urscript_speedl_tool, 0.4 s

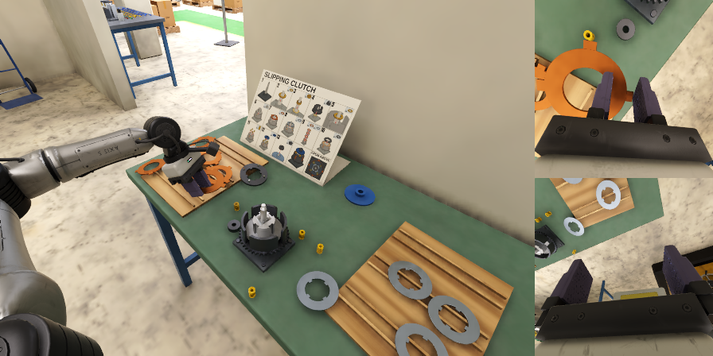R 320 176 109, 0 100 0, 51 0 -86, 94. L -182 479 516, 39 91 -14, -35 0 -94, 29. Base. Camera 613, 0 65 76, 100 0 0

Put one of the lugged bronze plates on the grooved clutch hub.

speedl(in_tool([0.000, 0.000, 0.000, 0.00, 0.00, 0.00]), a=5) # right
rq_move(0) # right
speedl(in_tool([0.220, 0.068, 0.000, -0.19, 0.00, 0.38]), a=5) # left
rq_move(204) # left
set_base([0.000, 0.000, 0.000])
